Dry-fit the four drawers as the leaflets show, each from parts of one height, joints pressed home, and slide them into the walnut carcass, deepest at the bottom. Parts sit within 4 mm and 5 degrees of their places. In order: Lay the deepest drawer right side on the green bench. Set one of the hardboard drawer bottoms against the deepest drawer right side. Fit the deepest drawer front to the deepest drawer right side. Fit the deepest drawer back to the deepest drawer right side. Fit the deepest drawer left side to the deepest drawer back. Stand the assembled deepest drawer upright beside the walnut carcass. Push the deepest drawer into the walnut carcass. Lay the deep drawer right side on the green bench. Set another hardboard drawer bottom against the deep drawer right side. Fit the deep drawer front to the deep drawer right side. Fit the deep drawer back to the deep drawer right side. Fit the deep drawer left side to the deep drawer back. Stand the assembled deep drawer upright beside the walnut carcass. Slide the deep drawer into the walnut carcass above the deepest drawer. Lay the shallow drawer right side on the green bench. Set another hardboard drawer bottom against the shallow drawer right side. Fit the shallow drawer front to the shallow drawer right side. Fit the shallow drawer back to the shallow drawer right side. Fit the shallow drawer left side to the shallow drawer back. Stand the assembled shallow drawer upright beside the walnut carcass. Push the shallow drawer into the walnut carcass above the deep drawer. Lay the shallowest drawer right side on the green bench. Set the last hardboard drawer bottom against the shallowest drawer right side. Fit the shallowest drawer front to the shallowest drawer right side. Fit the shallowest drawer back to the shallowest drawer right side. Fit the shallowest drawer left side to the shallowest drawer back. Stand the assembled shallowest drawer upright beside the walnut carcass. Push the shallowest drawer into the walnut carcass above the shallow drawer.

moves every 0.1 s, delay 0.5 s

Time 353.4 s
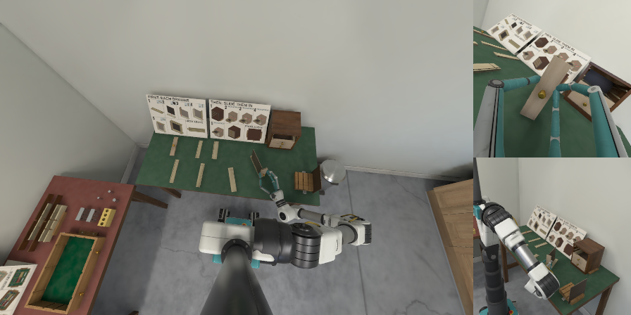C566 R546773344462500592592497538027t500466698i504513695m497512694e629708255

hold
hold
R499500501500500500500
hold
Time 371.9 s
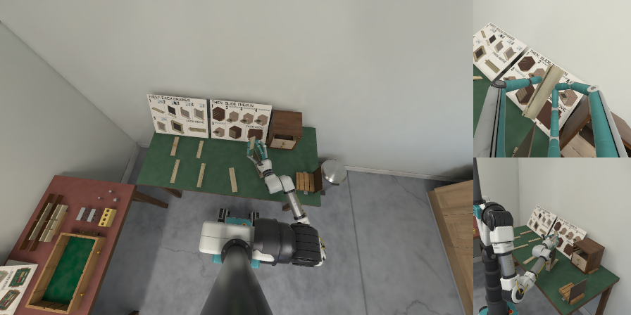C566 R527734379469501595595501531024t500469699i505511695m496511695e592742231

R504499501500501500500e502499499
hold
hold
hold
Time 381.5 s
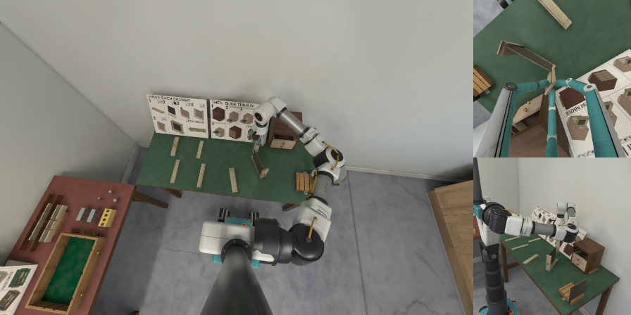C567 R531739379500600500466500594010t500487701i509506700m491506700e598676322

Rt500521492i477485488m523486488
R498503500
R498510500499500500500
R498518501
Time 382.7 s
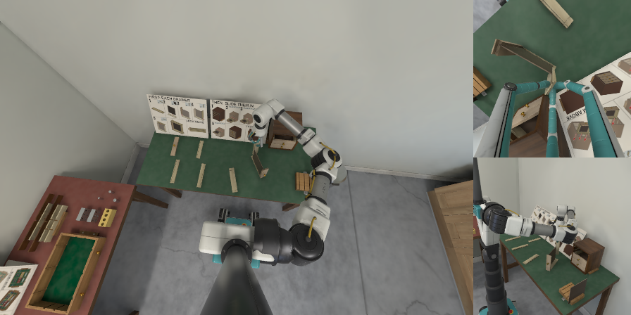C567 R531747380501600498465502594002t500489698i503504698m495504699e596680322

R499501499
hold
hold
R499500499
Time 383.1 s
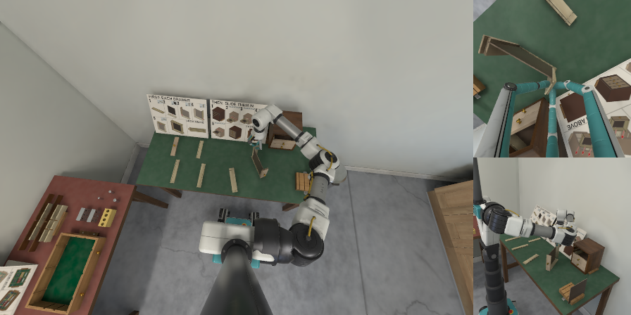C567 R530755380501600498464502593002t500489698i503504698m495504699e596683321

R499503498
R499505498501499501500
R499506498
R499506498
R499505498501500500500
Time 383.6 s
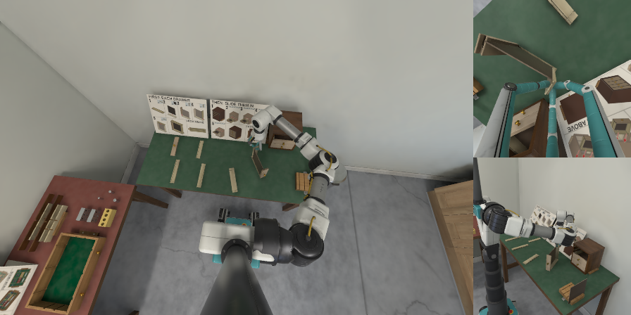C567 R530756380501600498464502593002t500489698i503504698m495504699e596683321

R499504498
R499503499
R499502499
R499502499
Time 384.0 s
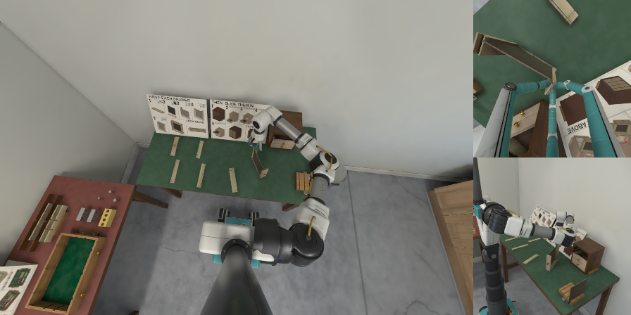C567 R530758380500600499463501593002t500489698i503504698m495504699e597684321

R499502499
R499501499500499500500
R499501500500498500500
hold
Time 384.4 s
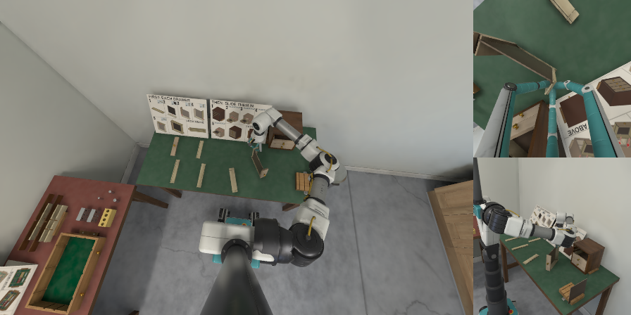C567 R530760380500600500463500593002t500489698i503504698m495504699e597685320

R498501500500498500500
R498501499500500500500
R499501499500502500500
R499502499500503500500
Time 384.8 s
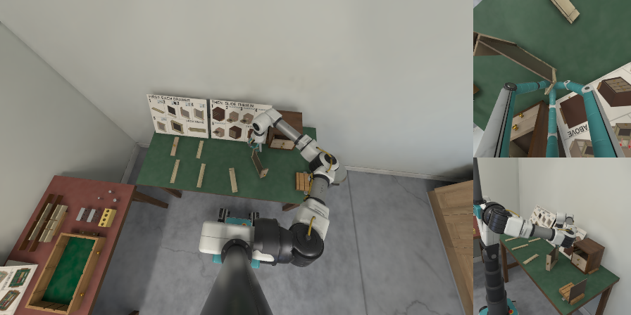C567 R530760380500600500463500593002t500489698i503504698m495504699e597685320

R499502499500503500500
hold
R499502499500500500500
hold
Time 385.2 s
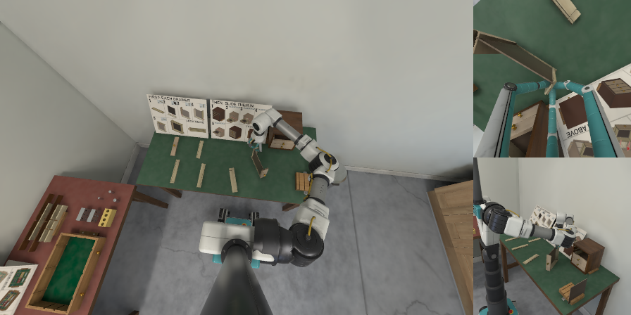C567 R530761380500600500462500592002t500489698i503504698m495504699e596685320

hold
hold
Rt500530487i466478479m535478478
Rt500537482i458473471m543474470
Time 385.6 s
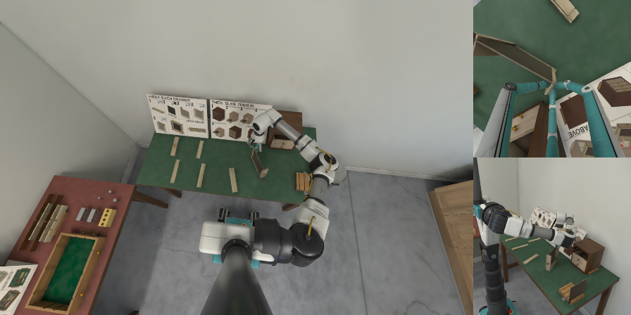C567 R530761380500600500464500593002t500489698i503504698m495504699e596686320

Rt500538481i457473469m544473469
R499500499
R499501498
R499502499
R499504499
R499506499
R499507498
R499509498
R499511498500501500500
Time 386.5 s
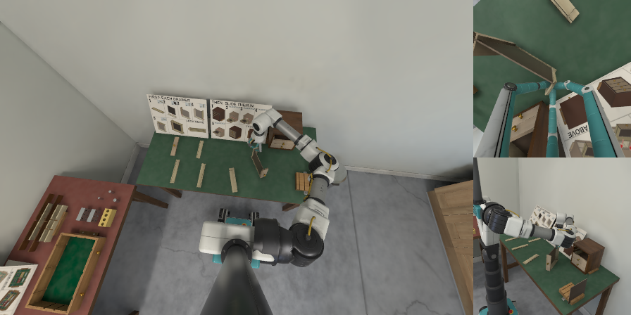C567 R530761380499600500463500593001t500490698i502505698m496504698e597686320

R499512498
R499514498
R500515498
R499516498
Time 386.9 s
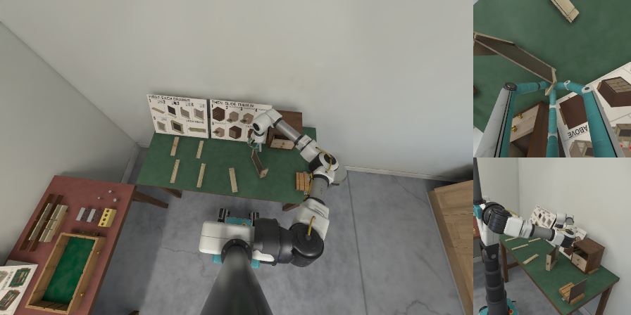C566 R530762381499600500463500593001t500491697i502505697m496505698e596686321

R499500500500500500500
R499499499
hold
hold
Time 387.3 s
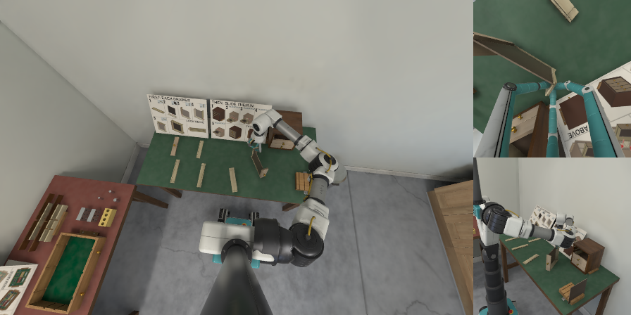C566 R530762381499600501464499593001t500491697i502505697m496505698e596686321

hold
hold
hold
hold
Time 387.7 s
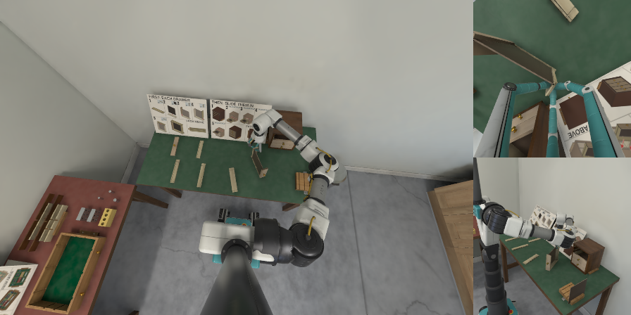C567 R530762380499600501464499593001t500491697i502505697m496505698e597686320

hold
R499492498499500500500
R499484498
R500477496500504500500
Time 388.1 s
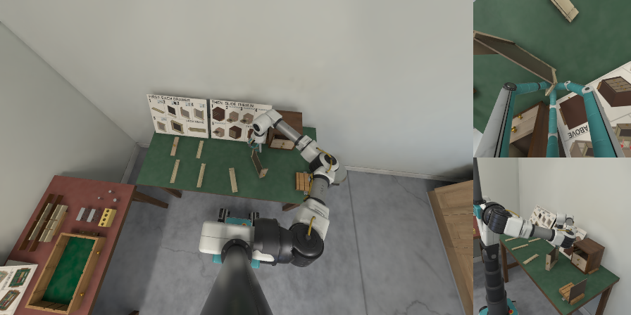C567 R530762380499600501464499593001t500491697i502506697m496505698e597686320

R502477493500509499500
R504483489500517499500
R506490486499522500500
R507496484499525500500
R508498483499526500500
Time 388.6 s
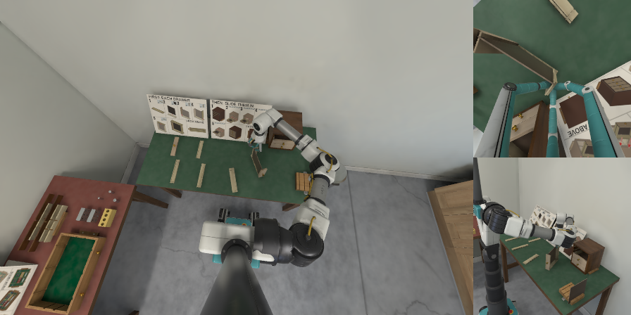C567 R530758379499600500465499594002t500491697i501506697m495505699e598684320

R508498483500526500500m545472468
R508498483500527500500
R508498483499527500500
R508498483499527500500
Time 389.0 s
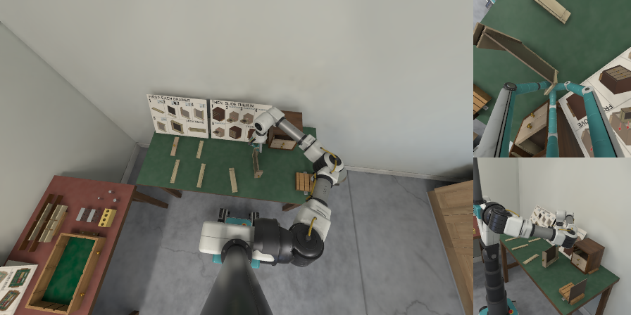C567 R533755376499600501487499599002t500491697i501506697m495505699e601684318

R508498484499526499500
R508498484499526499500
R508499484500526500500
R507500484500525500500
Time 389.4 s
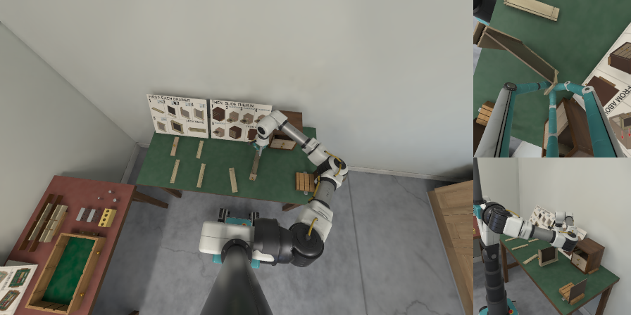C567 R536754370499600501518499598002t500491697i501506697m495505699e606685314

R506505486500522500500
R504510489499516500500
R502514493499510500500
R500514496
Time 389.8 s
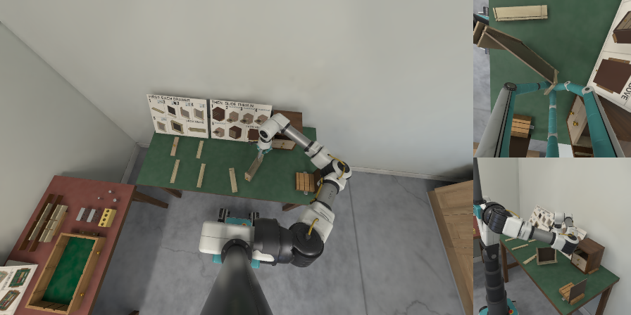C567 R539754365500600501547499588002t500491697i501506697m495505699e609686311

R500513498
R499512499
R499508499
hold
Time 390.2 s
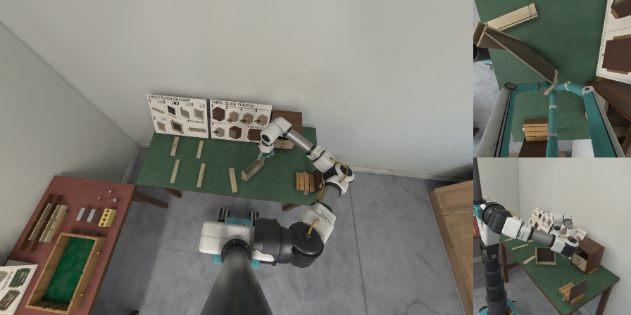C567 R541758361501600501565499576002t500491697i501506697m495505699e611688308

Ri459471470
hold
hold
Rt500519493i478484488m524485487
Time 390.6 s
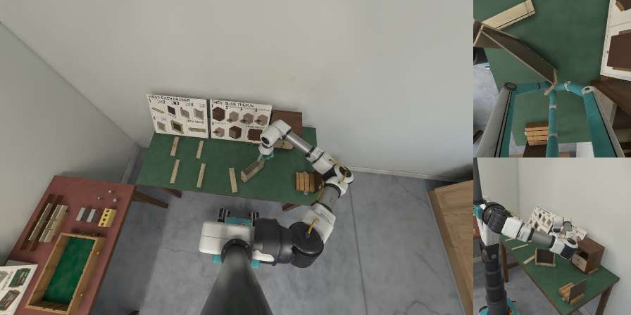C567 R541762361501600501566499575002t500491697i501506697m495505699e611690307

Rt500501500i500500501m500500501
Rt500499500i501500500m499500500
Rt500499500i501500500m499500500
Rt500499500i501500499m500500499
Rt500498499i502500499m499500499
Rt500489501i512504501m491505500
Rt500482501i519506501m485507500
Rt500480502i522508501m483509500
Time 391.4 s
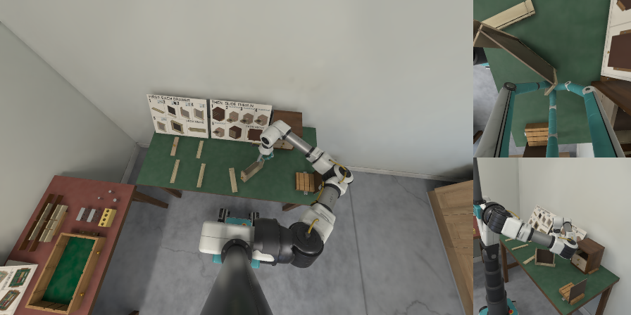C567 R541762361501600500566499575007t500489697i503508698m492507700e611690307

Rt500484501i517507501m485507500
Rt500492501
Rt500499500
hold
